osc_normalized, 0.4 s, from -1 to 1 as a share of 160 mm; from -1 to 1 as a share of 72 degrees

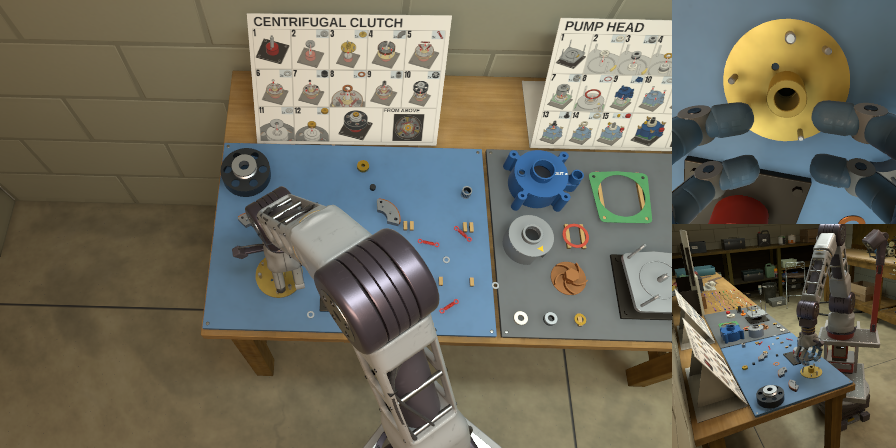R 741 -125 46, -1 0 -100, 80 -60 -1, 32, tips 19 -24 131, 18 24 131, -18 24 131, -18 -24 131. Base. Camera 400 123 1199, 26 -31 -92, -77 -64 0

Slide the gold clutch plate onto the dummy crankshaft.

[0.015, -0.010, -0.045, 0.003, -0.001, -0.013, 0.50, 0.000, 0.000, 0.000, 0.000, 0.000, 0.000, 0.000, 0.000, 0.000, 0.000, 0.000, 0.000, 0.000, 0.000, 0.000]
